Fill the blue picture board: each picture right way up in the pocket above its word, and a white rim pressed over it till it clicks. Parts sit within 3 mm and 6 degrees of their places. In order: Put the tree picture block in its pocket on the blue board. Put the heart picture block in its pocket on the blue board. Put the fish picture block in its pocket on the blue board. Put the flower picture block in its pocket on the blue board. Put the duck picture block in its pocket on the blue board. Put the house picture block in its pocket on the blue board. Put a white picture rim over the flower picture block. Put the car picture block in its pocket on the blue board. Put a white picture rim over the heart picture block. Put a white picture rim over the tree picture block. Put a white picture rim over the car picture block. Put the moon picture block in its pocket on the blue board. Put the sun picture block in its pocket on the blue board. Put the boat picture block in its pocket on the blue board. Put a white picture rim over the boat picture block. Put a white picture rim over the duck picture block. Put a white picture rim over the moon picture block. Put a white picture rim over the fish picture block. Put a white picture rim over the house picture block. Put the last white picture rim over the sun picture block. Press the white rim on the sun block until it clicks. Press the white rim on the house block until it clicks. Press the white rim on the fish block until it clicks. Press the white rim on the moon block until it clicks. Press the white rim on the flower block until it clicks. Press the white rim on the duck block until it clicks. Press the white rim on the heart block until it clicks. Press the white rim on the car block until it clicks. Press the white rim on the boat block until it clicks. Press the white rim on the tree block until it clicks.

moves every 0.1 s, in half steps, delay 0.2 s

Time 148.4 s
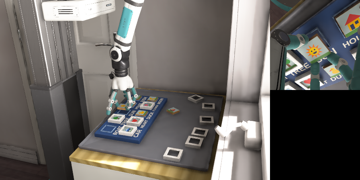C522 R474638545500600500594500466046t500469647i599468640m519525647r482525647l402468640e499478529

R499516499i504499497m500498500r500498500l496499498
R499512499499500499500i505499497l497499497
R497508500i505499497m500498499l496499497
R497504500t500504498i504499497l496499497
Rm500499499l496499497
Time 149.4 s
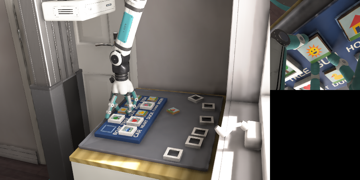C522 R474642545500600500594500465047t500468647i607466634m519526646r482525647l393465634e500482529

Ri501500499l499500499
Rt500502499m500499500r500498499
Rt500501500i501500499r500499500
Rt500499500i500499500m500501500r500501500l500500501
Ri500500501m501501500r499501500
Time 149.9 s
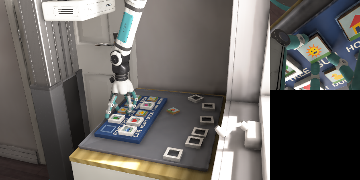C522 R474642545500600500594500465048t500468647i609465633m519526647r482526647l392465633e500482529

Rt500499500r499501500l501500501
Rt500499500m501501500r499501500l501500500
Rt500497500m502503500r498503500l501500500
Rt500496500i502499499m502503500r497504500l500500499
Ri503499497r497503500
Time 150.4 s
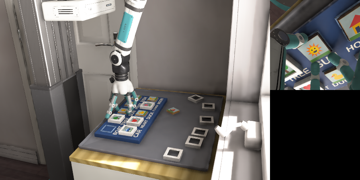C522 R474642545500600500594500465052t500466647i608465633m520527647r481527647l395466636e500482529

Rt500499499i503499497l496499497
Rl494498495
R500488500i504499496
R500476500i504499496r500500499
R506466500500502500500l496499497
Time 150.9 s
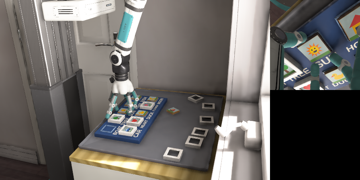C522 R474641545500600500594500465058t500464646i608465633m522530647r478530647l394465635e500481529

R517462503500506500500
R544468504500514500500l496499497
R569480506500520500500l495498496
R593492507500526500500
R606498509500532500500i504498496
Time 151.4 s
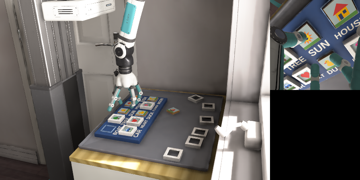C522 R484633545500600500590500457058t500464646i608465634m522530647r478530646l390464632e502471536

R612498509500534500500
R613498510501534499500
R615502509501532499500r500499500
R610506507501532499500i504499496
R598512506500528500500
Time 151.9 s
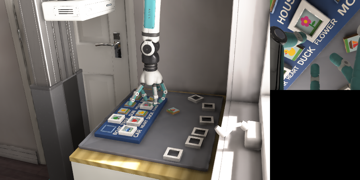C522 R514634548500600500573500432058t500464646i609464633m522530647r478530646l387463629e507469550

R581516506500524500500
R552516504500516500500
R528512503501510499500
R511506500500504497500
hold
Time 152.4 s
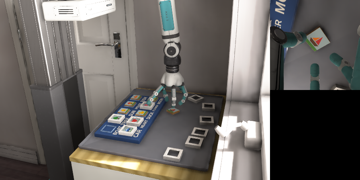C522 R533638549499600500558500419057t500464646i609465633m522530647r478529646l387463629e509476555

hold
hold
R497512497
R496528499
R496536499
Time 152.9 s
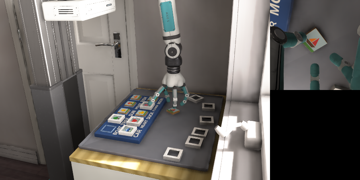C522 R533639549500600500559500419057t500464646i609465633m522530647r478529646l387463629e510477555

R496536499
R499528499
R499520499
hold
R496502499
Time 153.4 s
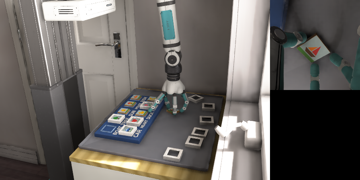C522 R533647549500600500559500419057t500464646i609465633m522530647r478529646l387463629e511485554

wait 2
Rt500503500m498498500r502498500
Rt500506500m496495500r504495500
Rt500504500m497496500r503497500
Rt500504500m497496500r503497500
Rt500504500m497496500r503497500
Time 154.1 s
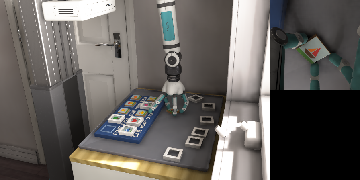C522 R533648549500600500559500419050t500467646i609465633m520527646r481526646l387463629e511485554

Rt500499500r503496500
Rt500501500m499499500r500499500
Rt500504498i502499498m498498498r501498498l503501503
Ri499500500m499499499r501499499l505502505
Rt500506498i498501502m499497499r501498499l506502505
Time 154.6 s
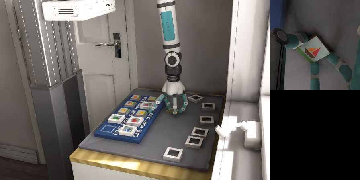C522 R533647549500600500559500419047t500467647i609465633m518525647r482525646l388463629e511485554

R499494499i498501502l506502505
R499484499
R494472497500496500500i499500500r501496499l506502505
R486462495500490500500t500504499l506502505
R470456482501476499500i499500500l506502504
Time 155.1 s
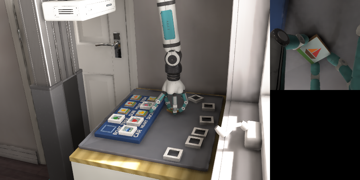C522 R532645549500600500559500420047t500469646i605466636m518525646r482525646l394465635e510483554

R447458468501458499500i496501503
R434464461500446500500i494502504
R433472463499444499500l502501501
R436478463497446497500
R433484463499446499500
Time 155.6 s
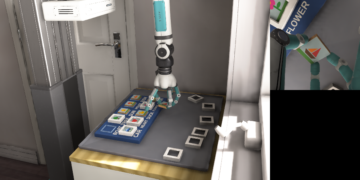C522 R520635541501600500585499447046t500468647i599467639m518525646r482525646l401468639e506471546

R429492458500440500500
R426498456500436503500
R423498453499434504500
R419498451500432503500
R412498450499426501500
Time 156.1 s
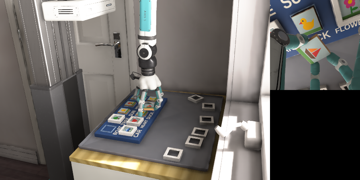C522 R501633531501600500600499499046t500468647i598468640m518525646r482525646l401468640e498469532

R412498450500424500500
R413498451500426500500
R413502451499428501500
R416504451497428500500
R419508454500430500500m500496499r500497499
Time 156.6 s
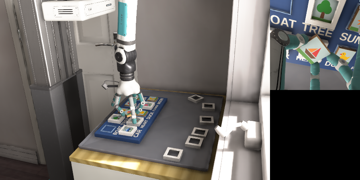C522 R478633518500600500579500562046t500468647i598468640m518525646r482525646l401468640e483469512

R423514458500434500500
R437516467499446501500
R459514479499464501500
R480508489499482501500
R493504499
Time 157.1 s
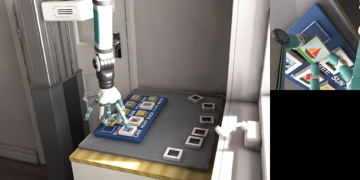C522 R460637508500600501538499593046t500468647i598468640m518525646r482525646l401468640e465473498

R499500501
hold
hold
hold
R500498500500498500500
Rm500497499r499497500
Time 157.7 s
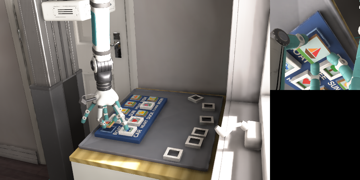C522 R460638507500600500535500594046t500468647i598468640m518525646r482525646l401468640e465474498

R500504503t500504499i501500499m500498499r499498500l499500500
R500512503t500503499i503499498l497499499
R500516503i504499497m500498500l496499498
R499516501i505498497m500499500r499499500l496499497
R499512501499500499500i505499497l496499497
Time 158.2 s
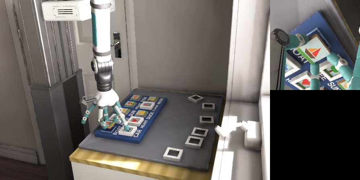C522 R460639507499600500534500594047t500468647i600467639m518525646r482525646l399467639e465476498

R499508501i504499497
R499504501t500502499i503499498r500499500l497499497
Rl498499498
Ri502499499l498499498
Ri501500499
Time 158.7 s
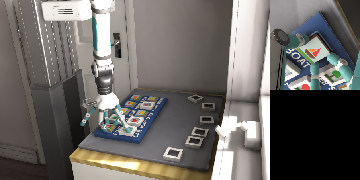C522 R460642507500600500534500594048t500468647i606466635m518525647r481526647l395466636e465478497

Ri501500499
Ri502499498l499499499
hold
hold
hold
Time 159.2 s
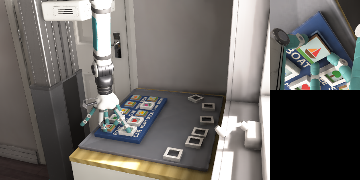C522 R460642507500600500534500594048t500468647i606466635m518525647r481526647l393465634e465478497

hold
R499500504
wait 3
R497498503
hold
hold
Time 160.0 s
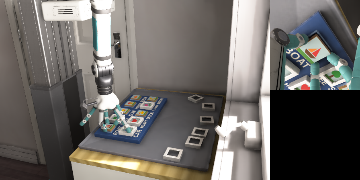C522 R460642508500600500534500594048t500468647i608465634m518525647r481525647l393465633e465478497

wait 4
Rt500501500i501500499m500499500
Rt500499500i501500500m500499500r500499500
Rm500501500r500501500
Ri501500499m501501500r499501500
Rt500499500m501502500r499502500
R497498500i498500502m502502500r498502500
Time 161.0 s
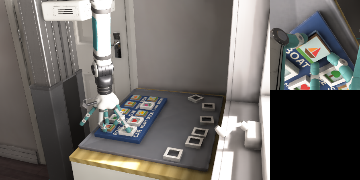C522 R460642508500600500534500594049t500466647i608465634m518526647r481526647l393465633e465478497

Rt500497500i498500502m502503500r498503500
Ri501499499m502503500r498503500l499500499
Ri504499497l497499498
Ri505499496m501501500l496499497
R499494501l496499497
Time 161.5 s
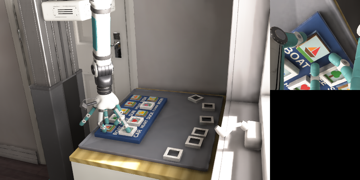C522 R460642508500600500534500594057t500463647i608464634m521529647r479529647l391464633e465478497

R499484501i503499497
R504470499500502500500
R511460491500508500500l499500499
R528462480500520500500i503499497
R552474464500536500500
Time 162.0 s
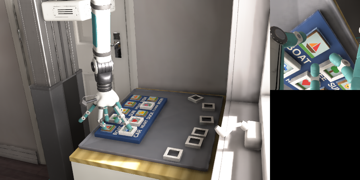C522 R461637507500600500537500593057t500463647i611464631m521530647r479530647l388463630e465473499

R569488453500548500500
R573496448500552500500l498499498
R574498447501554499500
R583498441500560500500
R594498432500568500500l499500499
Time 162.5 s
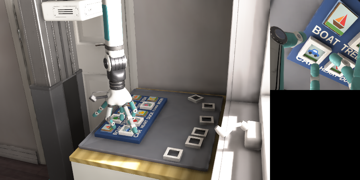C522 R478633495500600500571500570057t500463647i612464630m521530647r479530647l388463630e472469503

R608498421499578501500
R611498421499578499500
R604500428499576499500
R601504428499574499500
R593510434499568499500l498499498
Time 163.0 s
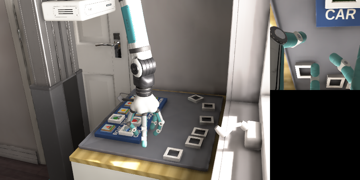C522 R505634475499600500599500511057t500463647i612463630m521529647r479530647l389464631e480477507

R581514442499558499500
R558514458499542499500
R534512477499526499500l499500499
R514508491500512497500
hold
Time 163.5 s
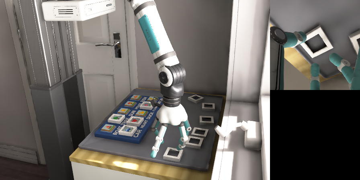C522 R523637462499600500594501466057t500463647i612463630m521529647r479530647l387463629e483493508

hold
R499502501
R500506500t500496500m502503500r498503500l498499498
R500508500t500493500m504506500r496506500
R500508500m504506500
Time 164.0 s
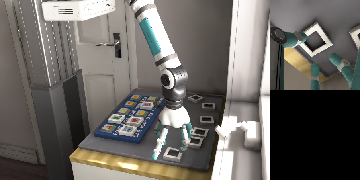C522 R524639461500600500593500464058t500463647i612463630m522530647r478530647l388464630e483495508

R499512501m503504500l500500499
R499516501
R499522501
R499526501l497499497
R499522501l496499496
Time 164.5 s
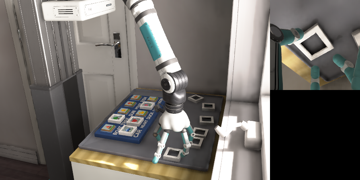C522 R524643461500600500593500464072t500456647i612463630m526536647r475536647l391464632e483500508

R499514501l496499496
Rl496499496
R497500503
R499498501l496499496
hold
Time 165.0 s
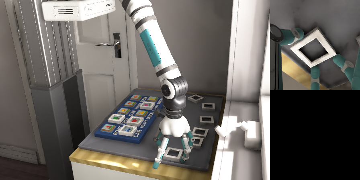C522 R524647461500600500593500464072t500456647i612463630m526536647r475536647l390464631e482504509

Rt500502500i501500499m499498500r501498500l498499498
Rt500505500m497495500r503495500
Rt500505500
Rt500505500m497496500r503495500
Rt500501499m499499499r501499499
Rt500505498i500500499m498497498r502497498l499500499
Ri498501502l502501502
Ri497501503m498497499l503501503
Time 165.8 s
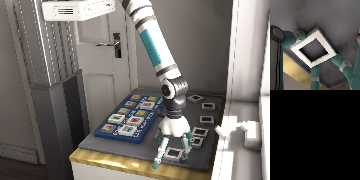C522 R524647461500600500593500464063t500460647i610464631m523532646r477532647l389464631e482504509

R499496501i497501502l504501503
R499488501i497501502r502497500
R497476503l502501502
R490464507i495501503l504501503
R480456514i494502504
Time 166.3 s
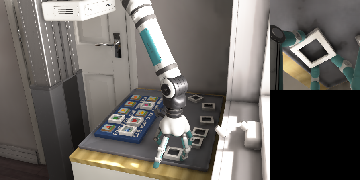C522 R524645461500600500593500464063t500461646i605466636m523532646r477532647l394466635e483501509

R458456529l502500501
R434460545i496501502r501496499l501500501
R413468560m499497500l502501501
R402476569
R395488573l500501500
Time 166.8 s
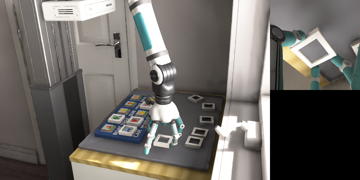C522 R511635470501600500593499464063t500461646i598468640m523532646r477531647l397466638e481481507

R393496575500498503500m499496499l502501501
R392498576
R393498575
R395502573
R398506570
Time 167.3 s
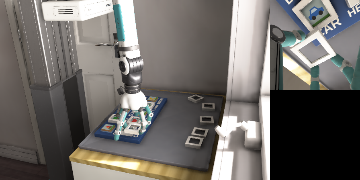C522 R483633490500600499594500465062t500461646i598468640m523531647r477531647l401468640e474470504

R407512563
R423516553501498501500
R448516539
R471512522
R487506510
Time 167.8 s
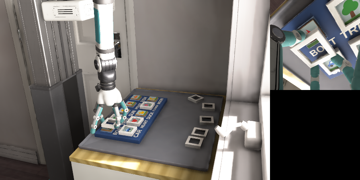C522 R462637505500600500594500466062t500461646i598468640m523531647r477531647l401468640e465472499

hold
hold
R499506501t500504499m499497499
R497512500t500503499i502500500m500498499r501497499l499499499
R497516500499500499500i503499499r501498499l497499498
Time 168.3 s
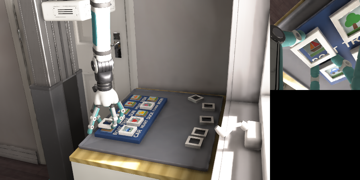C522 R460638506500600500594500466062t500461646i598468640m523531646r477531647l401468640e465474498

R500516500t500503500i504499498m500498500l496498497
R499512501t500503500i504499497r500499500l496498497
R499506501t500502500i504499497m500499500l496499497
R499504501i504499497l496499497
hold
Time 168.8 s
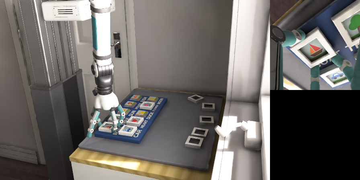C522 R460642506500600500594500466064t500460647i603467637m524532647r477532647l397466637e465478497

Ri503499498l497499498
hold
Rm500499500
Rt500501500i499500501r500499500l501500501
Rt500499500i498501501m501500500r500501500
Rm501501500r499501500
Rt500499500r499501500
Rt500498500m501501500r499501500
R499498501t500496500m502503500r498502500
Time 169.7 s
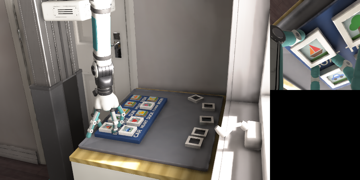C522 R460642506500600500594500466066t500459647i605466635m524533647r476534647l394465635e465478497

Rr498502500
Ri503499498m501502500l498500498
Ri505498496l496499496
R499496501i506498495l495498495
R499488501l495498496
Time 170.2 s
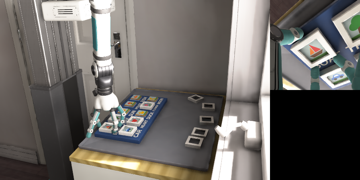C522 R460642506500600500594500466073t500455647i608465634m526536647r474536647l393465634e465478497

R500478500t500501500i503499497
R507466499l498500499
R520460494
R545468488
R569480481
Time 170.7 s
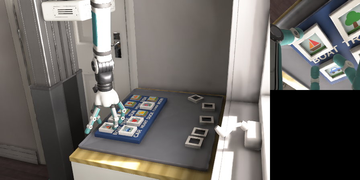C522 R462636506500600500594500466072t500456647i612464629m526536647r474536647l387464629e466472499

R579490476501502501500
R579496476503502503500
R579500476
R589500472500502500500
R604498468496502499500
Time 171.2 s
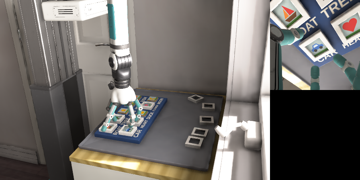C522 R482633500499600501594502465072t500456647i612464629m526536647r474536647l387464630e477469507

R617498466
R620498466499502499500
R621498465
R618498465
R617502463500502497500
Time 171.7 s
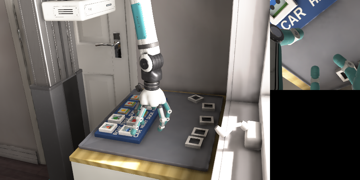C522 R513633490499600500593501463072t500456647i612464629m526536647r474536647l387464630e488475515

R616506465
R603510469
R586514475499502499500
R559516482
R532512490
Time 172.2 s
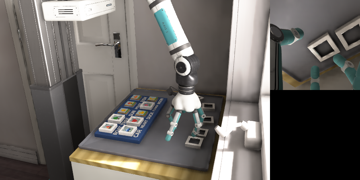C522 R542636481499600500592501462072t500456647i612464629m526536647r474536647l387464630e494491520

R513506496
hold
hold
hold
R499512499
R499526499
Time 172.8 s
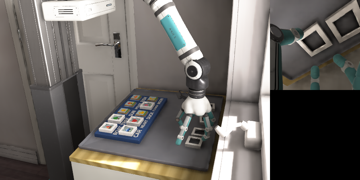C522 R546638480500600499592500462072t500456647i612464629m526536647r474536647l387464630e494497521

R497534500
R500530500
R499524501
R499516501
R499508501
